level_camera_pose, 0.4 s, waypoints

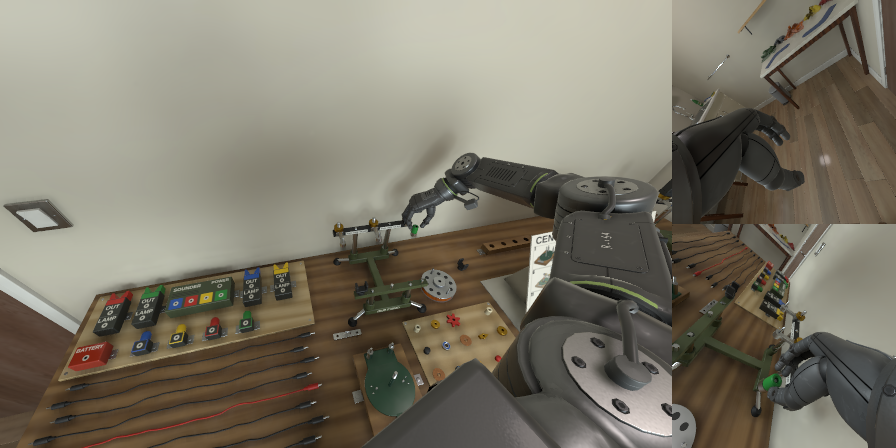R 236 504 535, -2 100 -1, -100 -2 6, 22, tips 13 21 104, 20 55 105, 6 56 105, -8 35 48, -18 35 43. L -801 432 -71, 0 100 -1, 82 0 57, 44, tips 12 -11 105, 20 -67 105, 6 -68 105, -8 -34 55, -18 -33 50. Base. Head -30 43. Camera 1542, 0 68 73, 100 0 0
R559626384498600499400498506022t500500500i500500500m500500500r500500500l500500500 L300608232500600499582500557044t500500500i500500500m500500500r500500500l500500500 B500500500 E500500

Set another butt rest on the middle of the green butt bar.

R559623384498600499400498506030t500497500i500505500m500505500r500499506l500498506
